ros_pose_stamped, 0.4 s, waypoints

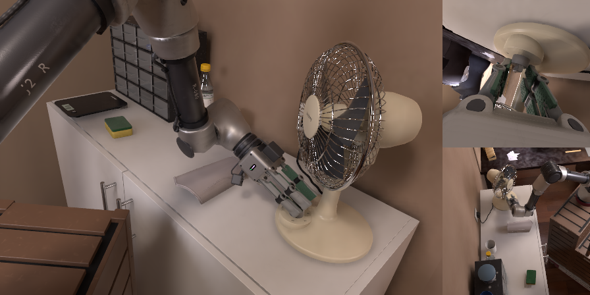R 729 306 73, 75 -45 -49, 48 87 -8, 30. Camera 554 -244 489, 0 87 -48, 100 4 7
pose: {position: {x: 0.7289, y: 0.3062, z: 0.0728}, orientation: {x: 0.194, y: 0.841, z: -0.160, w: 0.480}}
gripper: {position: 0.0301}

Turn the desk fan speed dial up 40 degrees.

pose: {position: {x: 0.7281, y: 0.3059, z: 0.0720}, orientation: {x: 0.193, y: 0.841, z: -0.159, w: 0.479}}
gripper: {position: 0.0433}
